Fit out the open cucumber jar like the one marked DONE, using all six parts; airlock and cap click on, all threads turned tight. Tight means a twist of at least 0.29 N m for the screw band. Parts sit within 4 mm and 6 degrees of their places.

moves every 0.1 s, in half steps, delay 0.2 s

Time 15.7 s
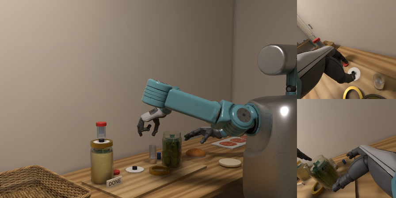C507 R555602656421534449446500584096t515488623i521606624m504606625e678584659 L495590628489595530597504523027t515482624i515424625m506457574e505535550

L465596489504494497500
L480582495502496496500
L492558498
L498532499
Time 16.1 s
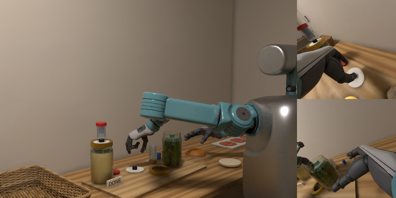C507 R555602656421534449446500584096t515488623i521606624m504606625e678584659 L484609624490594532596501527027t515482624i515424625m506457574e503545546

L500514500502498501500
hold
hold
hold
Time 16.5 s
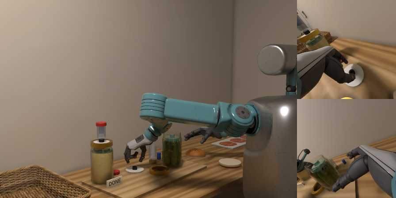C507 R555602656421534449446500584096t515488623i521606624m504606625e678584659 L483617624490594533596500528027t515482624i515424625m506457574e503546549

L500510500t500496500i500505500
L500520500
L500528500
L502528501498502499500t500496500i500505500
